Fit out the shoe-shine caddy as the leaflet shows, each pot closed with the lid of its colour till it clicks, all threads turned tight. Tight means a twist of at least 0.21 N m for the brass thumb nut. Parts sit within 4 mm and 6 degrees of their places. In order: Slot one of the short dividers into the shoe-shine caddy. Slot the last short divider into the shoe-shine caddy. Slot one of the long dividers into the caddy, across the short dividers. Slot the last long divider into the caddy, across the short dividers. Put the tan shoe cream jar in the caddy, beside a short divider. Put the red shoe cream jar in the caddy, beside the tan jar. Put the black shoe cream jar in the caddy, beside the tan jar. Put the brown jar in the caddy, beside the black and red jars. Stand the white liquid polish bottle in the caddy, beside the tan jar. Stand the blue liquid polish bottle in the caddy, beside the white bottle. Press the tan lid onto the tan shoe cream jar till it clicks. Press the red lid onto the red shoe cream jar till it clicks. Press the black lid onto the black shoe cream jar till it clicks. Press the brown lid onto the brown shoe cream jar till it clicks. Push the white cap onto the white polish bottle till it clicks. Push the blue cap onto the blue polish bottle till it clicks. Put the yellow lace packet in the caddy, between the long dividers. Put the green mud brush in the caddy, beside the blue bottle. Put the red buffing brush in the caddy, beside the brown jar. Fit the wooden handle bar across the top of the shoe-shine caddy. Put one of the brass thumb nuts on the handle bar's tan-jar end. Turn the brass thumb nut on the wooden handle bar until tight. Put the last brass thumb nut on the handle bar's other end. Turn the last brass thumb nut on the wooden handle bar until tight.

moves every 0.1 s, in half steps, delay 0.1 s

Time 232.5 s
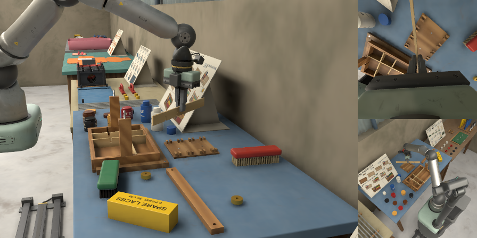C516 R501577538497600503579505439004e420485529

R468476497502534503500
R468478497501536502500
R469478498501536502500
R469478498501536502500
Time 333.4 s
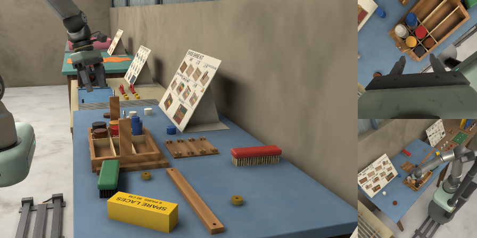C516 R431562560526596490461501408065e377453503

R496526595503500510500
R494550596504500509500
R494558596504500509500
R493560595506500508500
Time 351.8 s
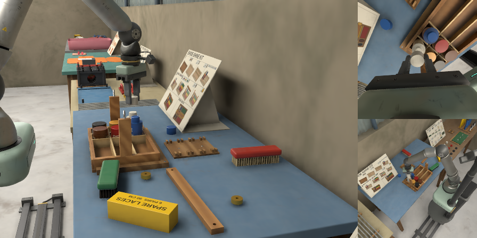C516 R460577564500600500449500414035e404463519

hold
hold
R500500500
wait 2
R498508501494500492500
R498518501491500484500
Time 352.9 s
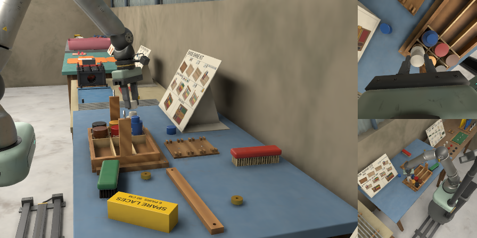C516 R460581564514599491450500414035e400464524

R500508500497500492500
R502504499496500495500
R502500499
R506500498
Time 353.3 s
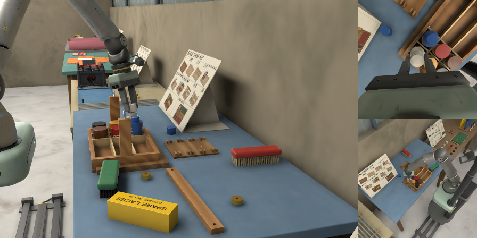C516 R459583564521597487450500414035e398464527

hold
R503500498501500502500
R503502498505500506500
R502502499508500514500
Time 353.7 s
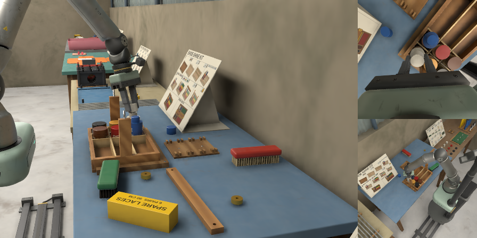C516 R460583564521597487450500414035e399464527

R502504499513500520500
R502504499515500524500
R502502499511500519500
R500502500507500512500
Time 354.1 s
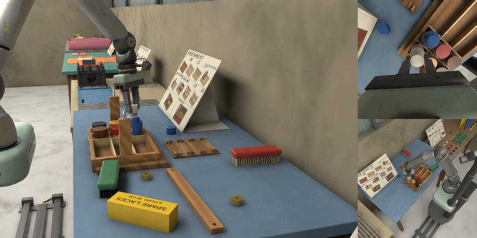C516 R461584563507600496450500414035e405465523

R498502501503500508500
R500502500502500503500
R500508500
R500514500
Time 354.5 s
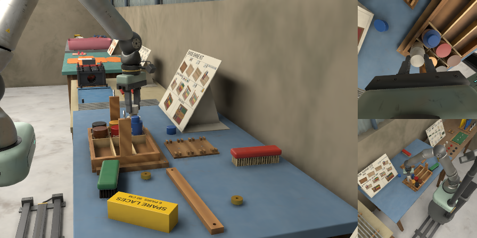C516 R461584563501600499450500414035e408465521

R498516501
R498516501
R498516501
R500514500
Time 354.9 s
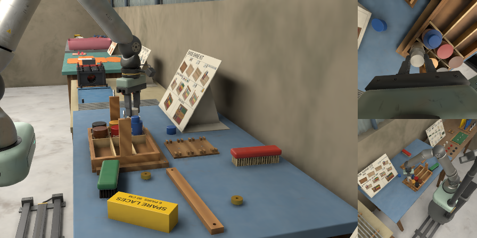C516 R460588563501600499450500414035e409467522

R500516500
R500518500
hold
hold
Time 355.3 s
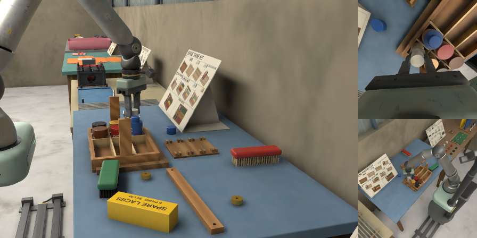C516 R460588563501600500450500414035e409467523

R498504501
R498492501
R500484500
R500480500
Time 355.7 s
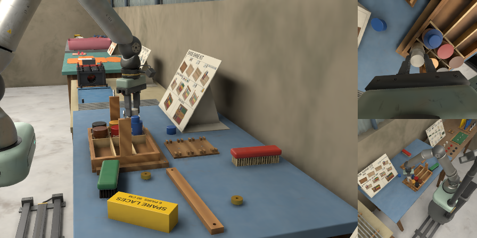C516 R460587564501600499450500414035e409467522

R500486500
R500490500
hold
hold
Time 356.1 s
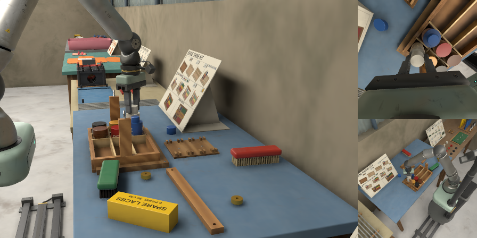C516 R460584564501600499450500414035e407465521

R500498500
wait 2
R500508500
R500516500
R500516500
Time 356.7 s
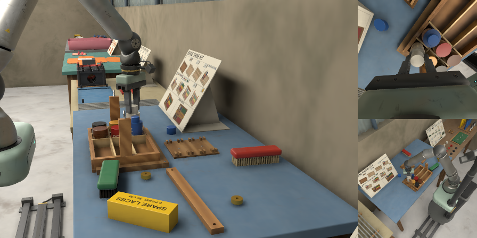C516 R460585563501600499450500414035e408466521

R499512498
R499510498
R500506500
R500502500
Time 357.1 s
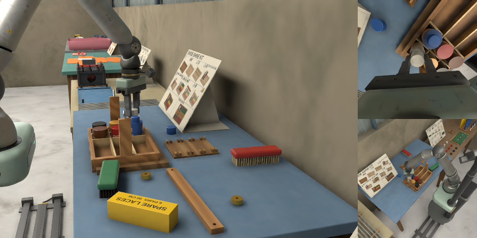C516 R460588563501600499450500414035e409467522

hold
hold
R500504500501500502510
R500504500500500500507
R500502500500500500500
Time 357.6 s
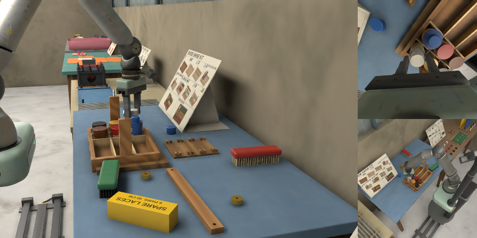C516 R460588563500600500450500414045e409467522

hold
R502484499
R500460500
R500436500
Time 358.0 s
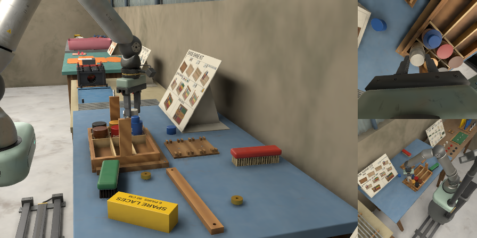C516 R460586563500600500450500414042e409466522

R504416502
R522436509500500500510
R550488520
R570538528
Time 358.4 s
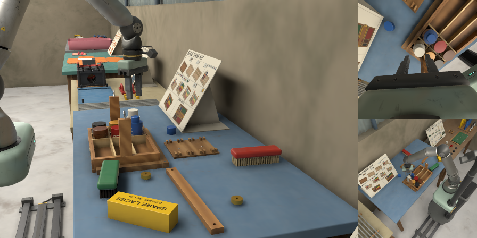C516 R464572565501600500450501414042e403462517

R573562528
R570568528
R570572528
R566570526
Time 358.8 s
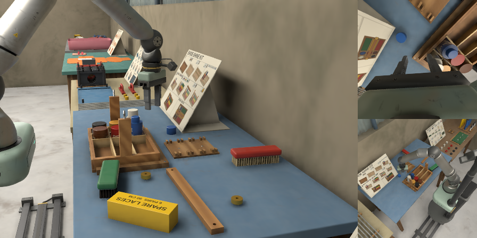C516 R479585571500600500450500414052e417473526

R561564525
R550552520
R535536514
R520522507
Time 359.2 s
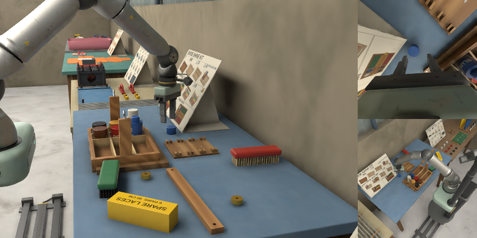C516 R492598576500600500450499414052e430487533

R511512504
R505506504
R501502502
hold
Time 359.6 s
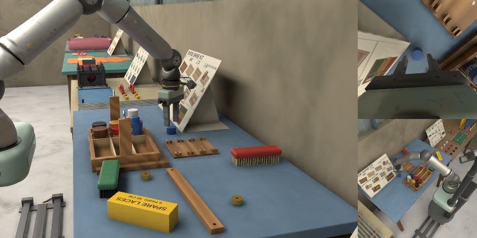C516 R494600577500600500450500414052e432490535

hold
R500518500
R500534500
R500536500
R500524500
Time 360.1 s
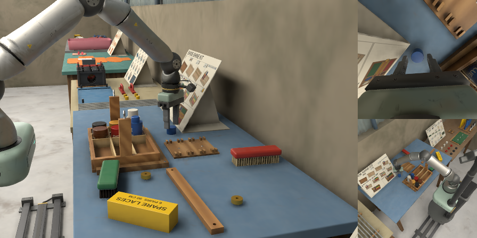C516 R494604577500600500450500414052e433492535

R500516500e509510498
R501510502e506506495
hold
hold
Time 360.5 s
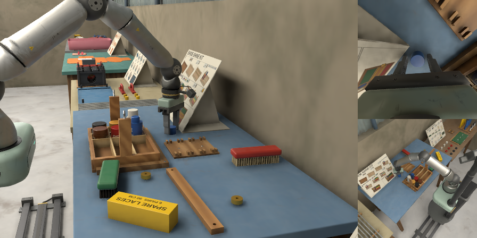C516 R494608577500600500450500414052e435494536

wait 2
R500500500500500500460
R500500500500500500460
R500500500500500500460
R500500500500500500490
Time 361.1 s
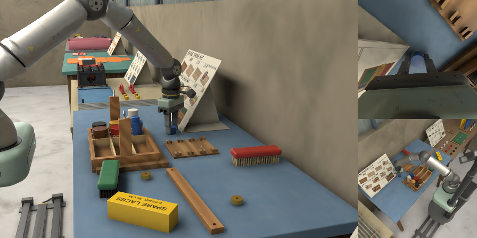C516 R494608577500600500450500414035e435495536

R499486498500500500490
R499460498500500500490
R491434492
R479418481
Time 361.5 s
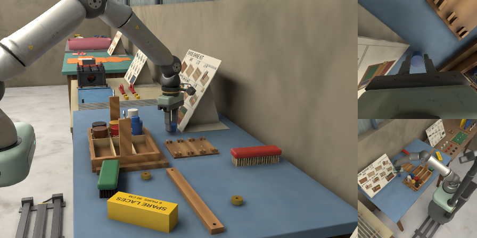C516 R494604577500600500450500414035e434492535

R461418464
R445434449
R435452439
R430462432
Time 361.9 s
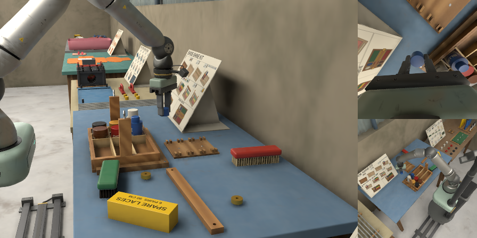C516 R486587570501600500450501414035e423478527

R430466432
R432468436
R444474447
R461482464
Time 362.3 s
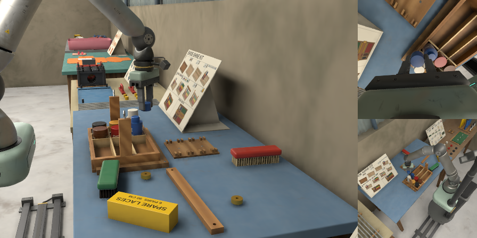C516 R470579555501600500450501413035e410465516

R477492479
R489496488
R495498494
hold
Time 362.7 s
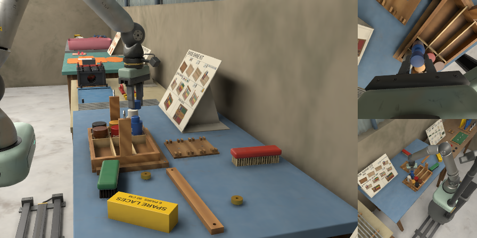C516 R464577549500600500450500413035e404461512

R500500500
hold
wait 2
R498508501495500494500
R497518502491500484500
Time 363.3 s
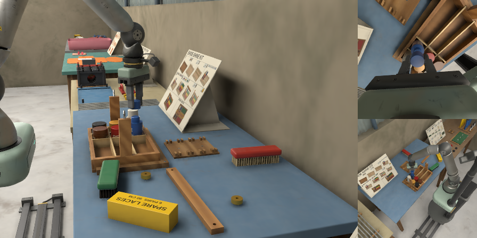C516 R464576549500600500450500414035e404461512

R497524502486500478500
R497524502485500476500
R497518502490500483500
R497512502493500488500
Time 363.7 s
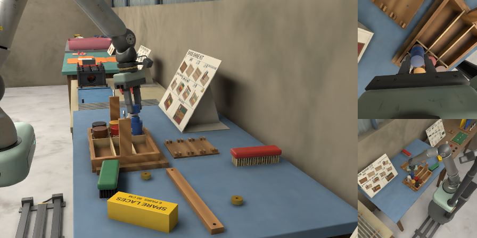C516 R464581549515598491450499414035e401461517

R500506500497500492500
R498504501498500497500
R502502499
R505500496
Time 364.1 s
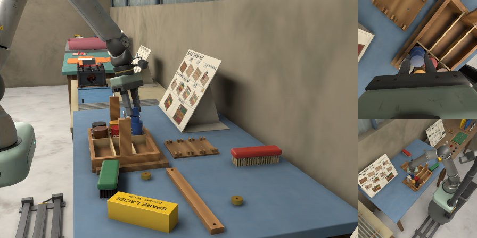C516 R463583550521597488450500414035e400462519

R506500495
hold
R502502499505500506500
R502502499508500514500
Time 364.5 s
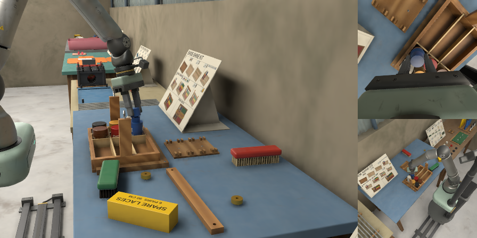C516 R464583549521597487449500414035e400462519

R503504498510500520500
R502504499514500522500
R500504500513500520500
R501502502510500513500
